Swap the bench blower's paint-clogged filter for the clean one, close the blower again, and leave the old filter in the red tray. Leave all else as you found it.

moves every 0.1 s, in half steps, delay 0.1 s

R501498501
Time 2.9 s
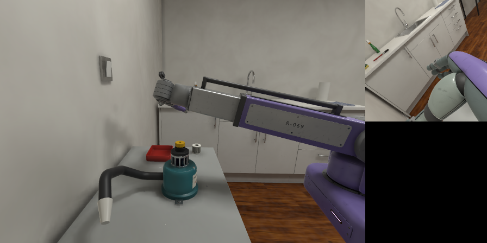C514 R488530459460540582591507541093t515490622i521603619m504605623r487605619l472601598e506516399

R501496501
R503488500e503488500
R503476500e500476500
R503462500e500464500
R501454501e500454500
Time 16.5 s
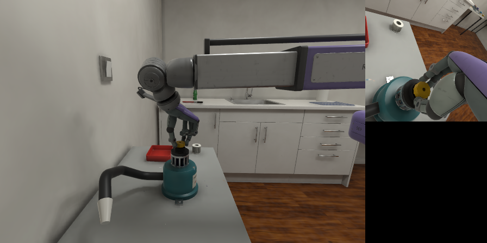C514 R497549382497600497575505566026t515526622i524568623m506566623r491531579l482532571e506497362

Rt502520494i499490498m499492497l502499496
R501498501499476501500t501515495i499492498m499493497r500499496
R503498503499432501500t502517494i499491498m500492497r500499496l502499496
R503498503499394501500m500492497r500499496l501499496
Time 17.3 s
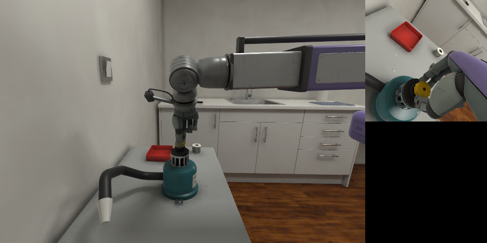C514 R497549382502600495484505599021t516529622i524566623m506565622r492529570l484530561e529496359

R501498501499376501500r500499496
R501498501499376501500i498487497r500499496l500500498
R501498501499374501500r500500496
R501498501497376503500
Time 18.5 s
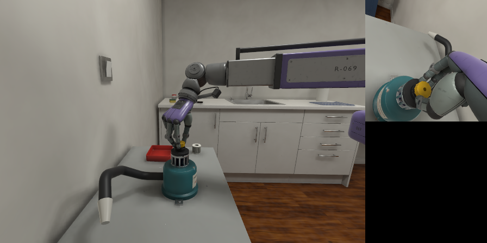C514 R497549382502600506454506411021t514529621i524566623m506566622r492528564l483531557e530496399

R503496500499376499500
R504496501499376499500
R506496500500378497500
R504496501500402497500
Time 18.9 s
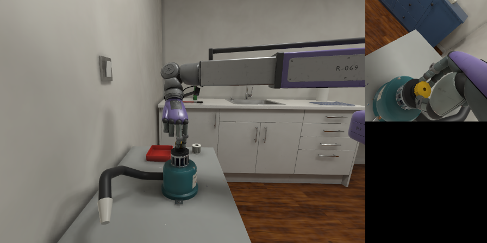C514 R497549382497600505535506407021t514529621i524566623m506566622r492528564l483531557e510496398

R503496500500446497500
hold
R504496501500498500500t503521492i498489498m500490497r500501499
Rt503524491i498488497m500489496
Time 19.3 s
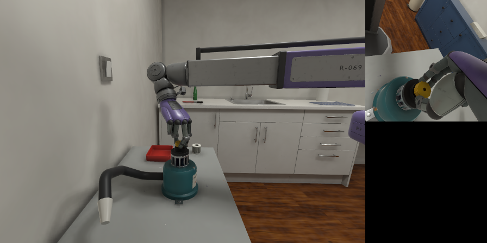C514 R497549382497600504557505418021t514529622i524566623m506565622r492529564l483531557e504496395

hold
Rt503518494i498491498m500492497
Rt501506498i499497499m500497499
Rt500500499i500501500m500501500r500499500
R504496501500504500500t500499500
R504496501500514500500i500501500m500501500
R501498501500550500500t501500500i500501500m500501500
R501500501501592501500t501498500i500503500m500503500
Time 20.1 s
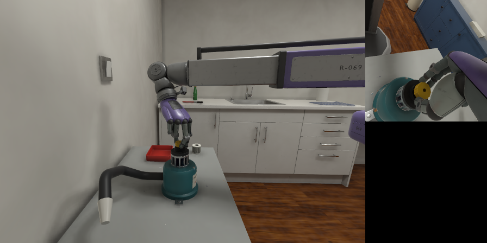C514 R497549382498600504552505415026t514526622i524567623m506567623r492528564l483531557e506496397

R501500501501618501500t501497499i500504500m500504499r500501500
R503498500499626501500m500504499
R501498501499624501500t500498500m500502500r500500503l500500503
R501498501500626503500i500501500r499501506l500500505
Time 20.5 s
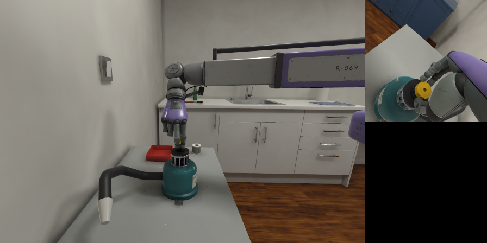C514 R497549382502600505479506402033t515523621i524571623m506571622r493529565l483531557e525496400

R501498501501624501500m500500501l500500509
R501498501500626503500l500500505
R501498501500624503500r499502505l500500506
R501496501502624504500r500502504l500500505
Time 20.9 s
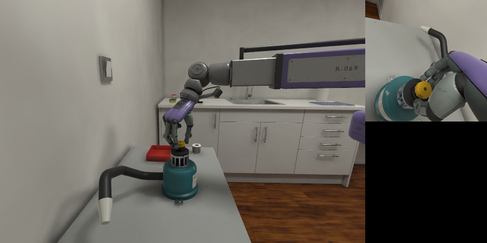C514 R497549383506600503419507441034t515523622i524572623m506572623r492530571l482531564e539496393

R501496501503624503500r500501503
R500496500503624503500r500501503l500501502
R500498500503626503500l500501502
R500498500503626503500r500500502
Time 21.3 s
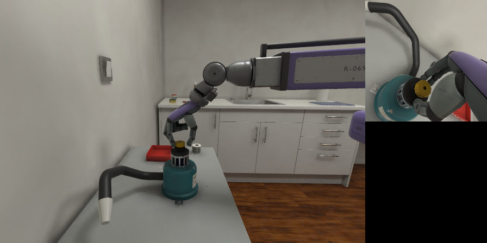C514 R497549382506600498405507530034t515523622i524572623m506572623r492532576l482531568e546496373

R500496500503624503500l500501502
R499496501503624500500
R500496503503624500500
R500498503503624500500
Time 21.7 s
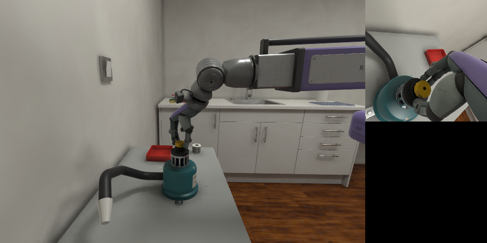C514 R497549382503600494449506585034t515523622i524572623m506572623r492532578l482532570e539496363

R501498501503624500500
R501498501501626499500
R501498501501626499500
R501498501501616499500
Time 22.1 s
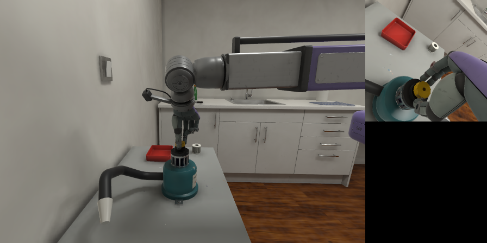C514 R497549382497600495539506592034t515523622i524572623m506572623r492532578l482532570e514497359

R501498501500576497500
R501496501499534499500
hold
R501498501
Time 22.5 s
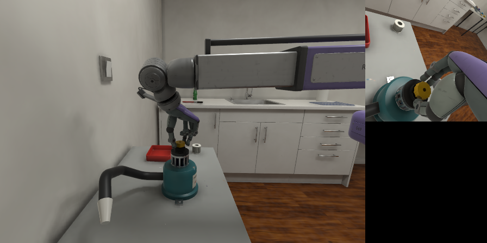C514 R497549382496600497575505566034t515523622i524572623m506572623r492532578l482532570e506496363

hold
Rt500503500i500498500m500497500
Rt500505500i500496500m500495500
Rm500495500
Rt500504500i500496500m500495500
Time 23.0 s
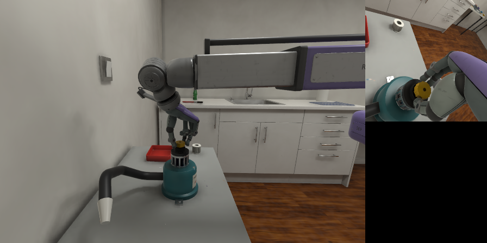C514 R497549382496600496575505566028t515526622i524569623m506568623r492532578l482532570e506497363

Rt500499500i500496500m500495500
Ri500496500m500499500
Rt500502500i499500500m500499500
Rt501511498i499497499m500495498r500499498l501500499
Rt502519494i499493498m500491496r500499496l502499496
Rt502516495i499492498
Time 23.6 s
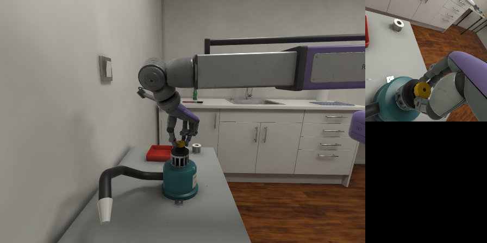C514 R497549382496600496575505566023t515528622i523566623m506565623r492531577l482532569e506497363

R501498501500476500500t501516495i499491498m500491497r500499496l502499496
R501498501500432500500t501515495r500499496l501499496
R501496501500394500500r500499496l501499496
R501496501500378500500r500499496l501499496
